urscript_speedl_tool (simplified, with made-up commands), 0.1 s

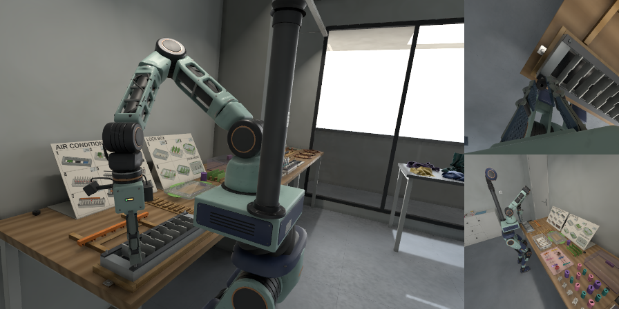R -207 359 575, 9 100 4, -37 0 93, 23. Base. Camera 1211, 1 17 98, 100 -8 0

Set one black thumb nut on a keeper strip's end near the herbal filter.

speedl(in_tool([0.015, 0.013, 0.019, 0.00, 0.00, 0.00]), a=5)
rq_move(255)
set_base([0.000, 0.000, 0.00])
